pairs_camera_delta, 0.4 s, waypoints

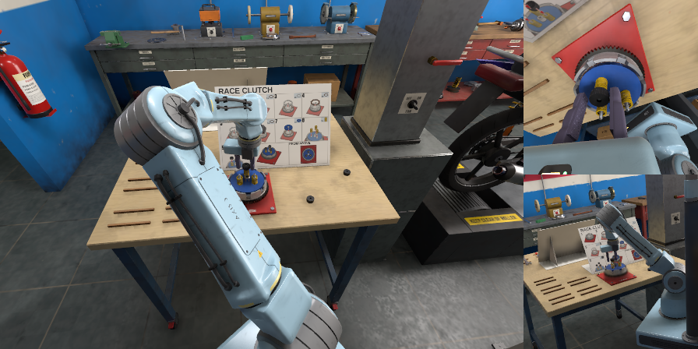R -36 -28 785, 0 74 67, 99 11 -12, 34. Head -40 42. Camera 611, 0 -74 -67

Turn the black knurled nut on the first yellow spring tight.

position x=-4 y=-10 z=+10 rotation rx=+0.1 ry=-40.6 rz=-37.1 | head pan=+0.2 tilt=+0.0
